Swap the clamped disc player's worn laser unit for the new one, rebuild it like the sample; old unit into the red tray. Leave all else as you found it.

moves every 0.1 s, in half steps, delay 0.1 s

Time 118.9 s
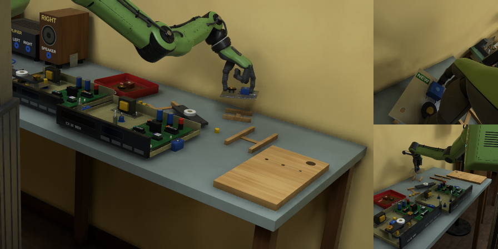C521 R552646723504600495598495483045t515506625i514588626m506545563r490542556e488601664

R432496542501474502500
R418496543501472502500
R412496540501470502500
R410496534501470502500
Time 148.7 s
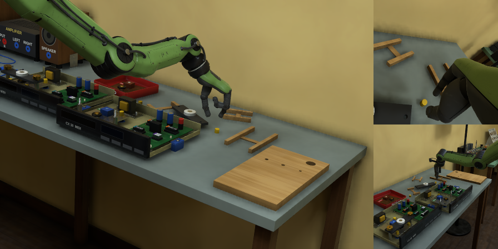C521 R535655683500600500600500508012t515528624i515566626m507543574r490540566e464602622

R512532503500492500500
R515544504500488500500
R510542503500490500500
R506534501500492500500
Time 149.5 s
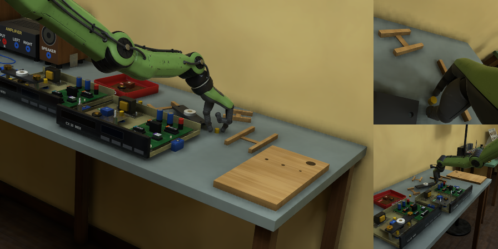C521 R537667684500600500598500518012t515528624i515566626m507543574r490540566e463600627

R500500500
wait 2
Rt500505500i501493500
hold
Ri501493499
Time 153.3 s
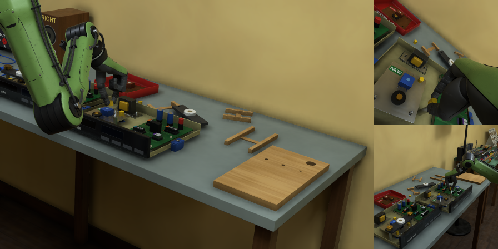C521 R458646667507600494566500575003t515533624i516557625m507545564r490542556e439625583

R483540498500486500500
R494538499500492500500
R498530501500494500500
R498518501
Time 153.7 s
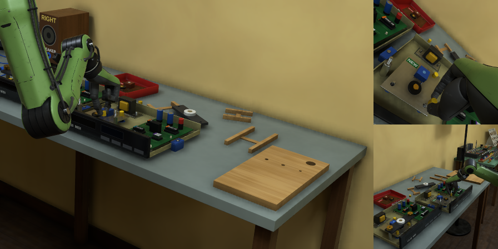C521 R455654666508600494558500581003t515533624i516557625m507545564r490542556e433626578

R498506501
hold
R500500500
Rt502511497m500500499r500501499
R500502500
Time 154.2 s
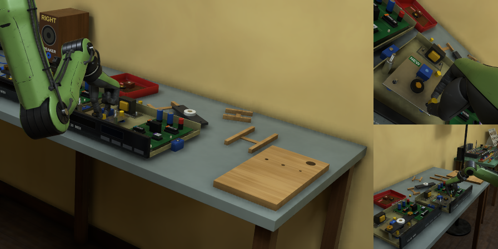C521 R454656666508600494558500582003t515533624i516557625m507545564r490542556e432627577

R501504502
R501506502500498500500
R500508503
R500510500
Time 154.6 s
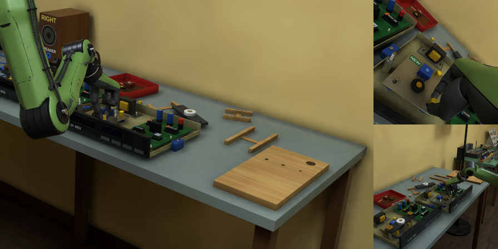C521 R455657666508600494557500582003t516533624i516557625m507545563r490543555e432627577

R500512500500498500500
R500510500
hold
hold
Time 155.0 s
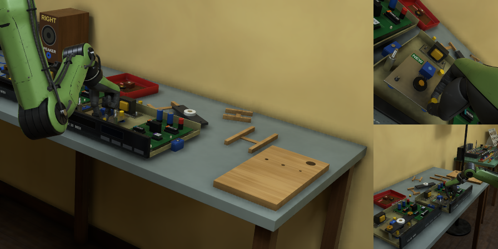C521 R455659666508600494556500583003t516533624i516557625m507545563r490543555e431627577

Rt502509498i501493498
Rt500503499i500498499
Rt500499500i500501500
Rt500498500i500502500
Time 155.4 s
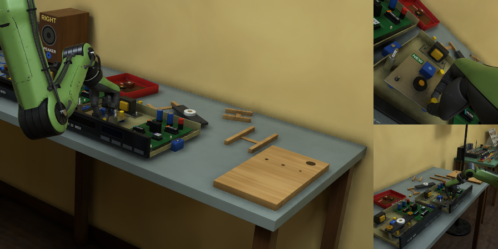C521 R455659666508600494556500583004t516532624i516558625m507545563r490543555e431627577

Rt500497500i500503500
Rt500497500
Rt500498500i499503500m500500501r500499501
Rt499500500i499503500m500499505r500498505
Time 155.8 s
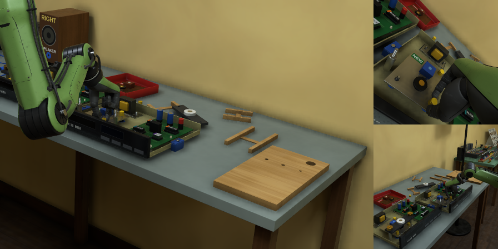C521 R455659666508600494556500583009t515529624i516561625m507545563r490543556e431627577

R499498498t500501500m500499504r500498507
R499492498500502500500i500502500m500499507r500498507
R500486497r500499505
R500482497500504500500m499501504r500500503
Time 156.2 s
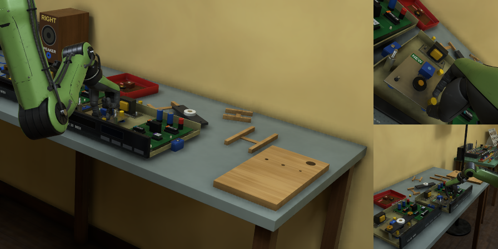C521 R455658666508600494557500582009t515530624i515564625m507543569r490540563e432627576

R500480500t500499500m499500502r500500502
R500486500500502500500m500500502
Rm500500502
Rm500500502
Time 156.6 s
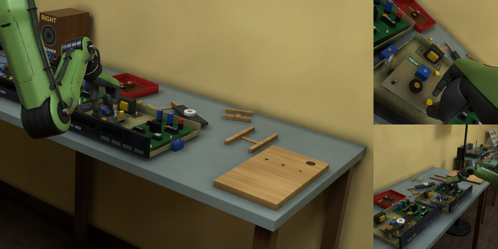C521 R455655666508600494559500581010t515529624i516565625m506543573r490540566e433626577

hold
Rt500503500i500497500
Rt500504500i500496500
Rt500504500i500496500
Rt500504500i500495500
Rt500503500i500495500
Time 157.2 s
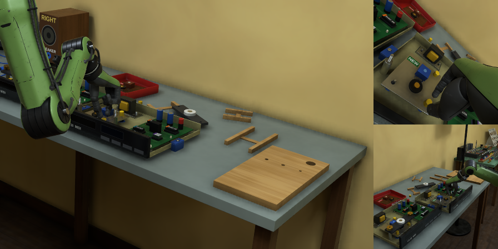C521 R455655666508600494559500581004t515533624i516561625m506543574r490540566e433626577

Rt500503500i501495500
Rt500504500i501495500
Ri501495500
Rt500504500i501495500
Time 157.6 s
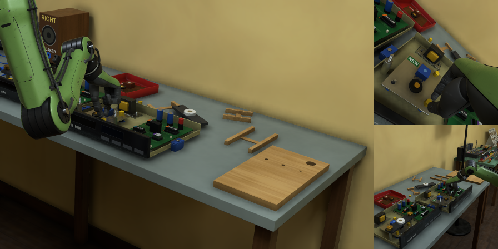C521 R455655666508600494559500581000t515537624i517555626m506543574r490540566e433626577

Rt500504500
Rt500504500
R501504502t500501499i500497499
R502510503t500504498i500494498m500500498r500500499
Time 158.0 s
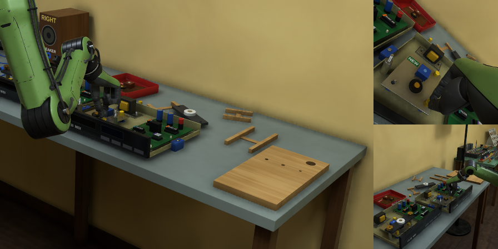C521 R455655666508600494559500581000t515540625i517552626m506543574r490540566e433626577

R503516500500498500500m500500497r500500497
R502518496t500505499m500500497
R502522493500498500500t501507499i501494498m500500497r500500497
R506532491t501511497i502489496m500500497r500501497
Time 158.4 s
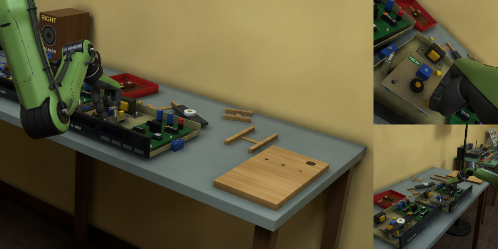C521 R455657666508600495558499582000t515540624i517551625m506543571r490540563e432626576

R506532491t502512496i502488495m500500497r500500497
R506532491t502511496m500500497r500500497
R506532491i502487495m500500497r500501497
Rm500500497
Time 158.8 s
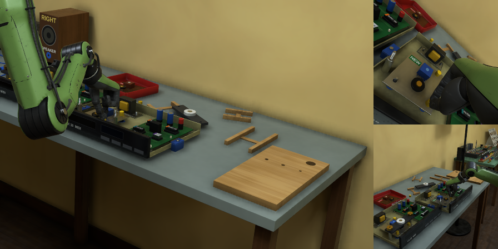C521 R455657666509600497557498582000t514541624i517551626m506543568r490540560e432626575

R507532490
Rm500501498r500501498
hold
hold
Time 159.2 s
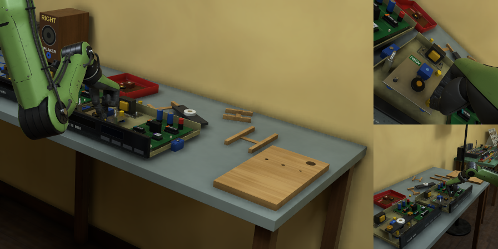C521 R455657666509600497557497582000t514542624i517551626m506544564r490542556e433626575

Rm500501499r500501500
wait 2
R505514496t502508497i502489496
R501498502t501500499i500498499m500499504r500498504
R501490502497502502500t501490501i499509500m500499508r500498507
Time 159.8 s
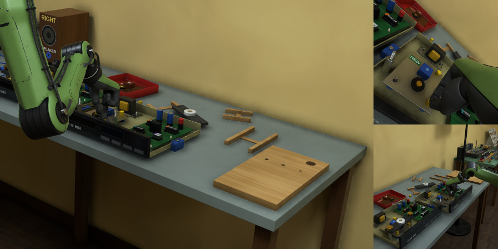C521 R455657666508600495557499582000t514541624i517551626m506545563r490543556e432626576

R499488498498502501500t501488501i499514500m500500508r500499507
R499490498500502500500m500500506r500499506
Rt500495500i499507500m500500502
Rm500500502
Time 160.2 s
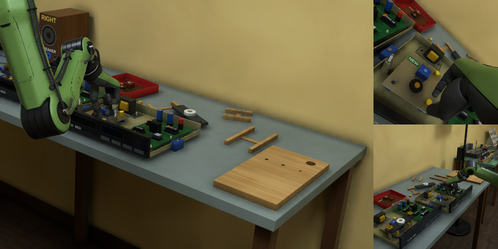C521 R455655666508600494559500581010t515529625i516564625m506544573r490541565e433626577

R500502500m500499501
R500508500500498500500
R499516498500496500500m500499501
R500520500
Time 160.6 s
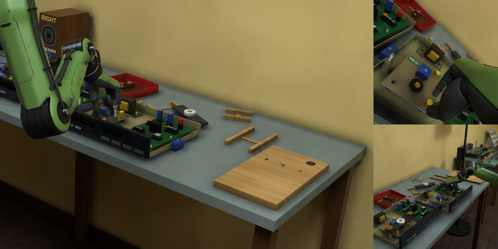C521 R455657666508600495558500582010t515529624i515565625m506543574r490540566e432626576

R500518500500498500500
R498512501500498500500
hold
hold
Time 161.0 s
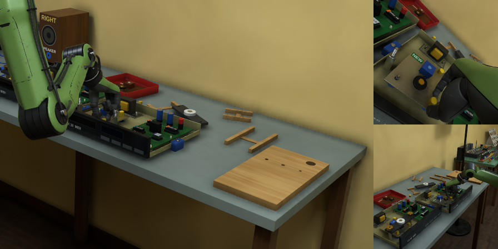C521 R455659666508600495556500583010t515529624i515565625m506543575r490540566e431627576

hold
Rt500505500i500495500
hold
Rt500505500i501495500
Rt500504500i501495500
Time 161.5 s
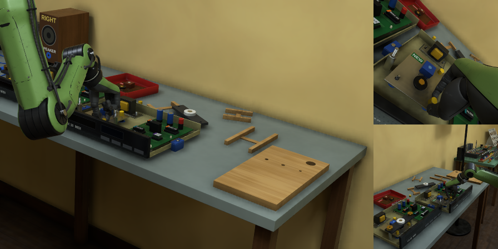C521 R455659666508600495556500583004t515533624i516560626m506543575r490540566e431627576

Rt500501499i500498499
Rt500505498i500494498m500500498r500500499
Rt501509497i502490497m500500497r500500497
Rt501511497i502489497m500500497
R499498498t501511497i502489496m500500497r500500497
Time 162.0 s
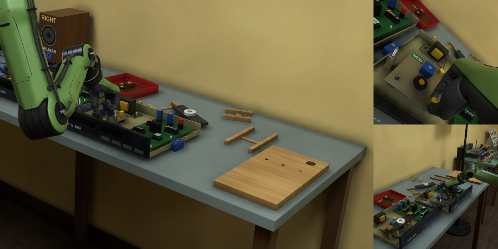C521 R455659666508600495556500583002t515534624i516558626m506543572r490540563e431627576

R499496498t501511497m500500497r500500497
R500494500m500500497
R500494500m500500497r500500497
R500494500
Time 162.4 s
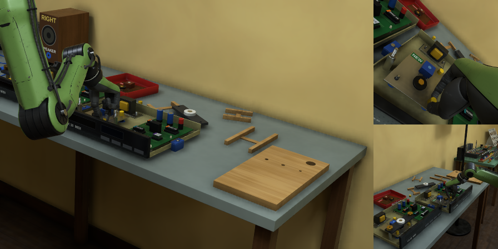C521 R455659666508600494557500582002t516534624i516559625m507544568r490540560e432627576

Rm500500497r500501497
hold
Rm500500497r500501498
hold
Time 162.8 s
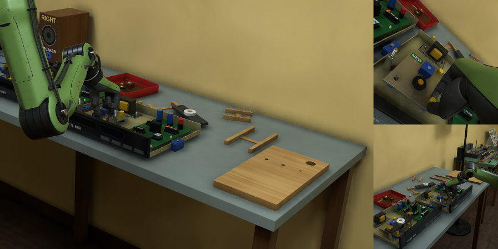C521 R455659666508600494557500582002t516534624i516558625m507544566r490541557e432626576

Rt500506498i501495498m500500499
Rt500501500i500501500m500500501r500500501
Rt500499500i500502500
Rt500497500i500503500
Rt500496500i499503500m500500501
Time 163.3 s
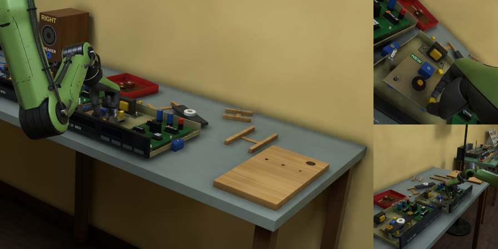C521 R455658666508600495557500582005t516532624i516561625m507544565r490542558e432626576

Rt500496500i499504500m500500502r500499502
R499500498t499497500i499504500r500499505
Rm500500502r500499506
Rm500500502r500499505
